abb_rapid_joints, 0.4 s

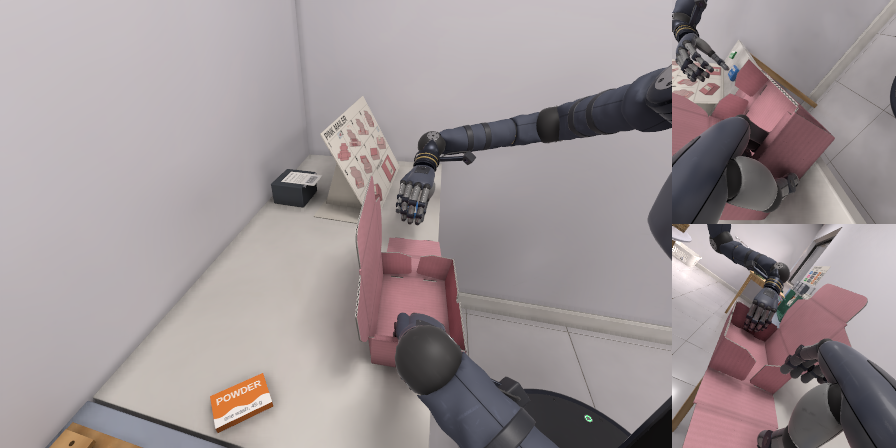R joints 32 59 -42 88 131 -63 -84, 483 -234 96, 5 48 -87, 13 86 49, 70, tips 15 5 124, 21 88 125, 4 92 125, -12 92 122, -28 96 107. L joints 25 37 -36 105 75 -72 -64, 452 113 26, 17 -9 -98, 13 99 -7, 4, tips 17 -41 123, 21 -61 126, 4 -58 125, -13 -56 121, -27 -58 109. Torso joints 684. Base. Camera 474 461 543, 25 -79 -56, -96 -28 -4
T_ROB_R: MoveAbsJ [31.7,59.3,-42.2,88.5,130.8,-63.4,-84.1], vmax, fine, tool0;
T_ROB_R: g_MoveTo 70.0;
T_ROB_R: Set_thumb [15.5,4.9,124.5];
T_ROB_R: Set_index [20.7,88.1,125.3];
T_ROB_R: Set_middle [4.0,91.7,125.3];
T_ROB_R: Set_ring [-12.1,92.4,121.7];
T_ROB_R: Set_little [-27.9,95.5,106.8];
T_ROB_L: MoveAbsJ [24.9,36.8,-36.4,104.6,75.4,-72.5,-63.7], vmax, fine, tool0;
T_ROB_L: g_MoveTo 3.6;
T_ROB_L: Set_thumb [16.8,-40.7,122.8];
T_ROB_L: Set_index [21.3,-60.5,125.6];
T_ROB_L: Set_middle [4.5,-58.0,124.9];
T_ROB_L: Set_ring [-12.6,-55.7,121.3];
T_ROB_L: Set_little [-26.9,-57.6,108.8];
Set_torso [683.9];
Set_base [0.0,0.0,0.0];

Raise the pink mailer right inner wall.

T_ROB_R: MoveAbsJ [45.6,42.0,-47.0,63.5,120.9,-73.2,-86.8], vmax, fine, tool0;
T_ROB_R: g_MoveTo 58.9;
T_ROB_R: Set_thumb [15.5,12.6,124.7];
T_ROB_R: Set_index [20.7,81.7,125.3];
T_ROB_R: Set_middle [4.0,86.7,125.3];
T_ROB_R: Set_ring [-12.1,83.5,121.6];
T_ROB_R: Set_little [-27.8,85.0,109.1];
T_ROB_L: MoveAbsJ [24.9,36.7,-36.4,104.2,75.3,-72.4,-64.0], vmax, fine, tool0;
T_ROB_L: g_MoveTo 0.0;
T_ROB_L: Set_thumb [14.8,-55.7,116.8];
T_ROB_L: Set_index [20.6,-48.5,121.5];
T_ROB_L: Set_middle [4.7,-52.0,122.4];
T_ROB_L: Set_ring [-12.7,-54.6,121.0];
Set_base [-0.1,0.0,0.0];
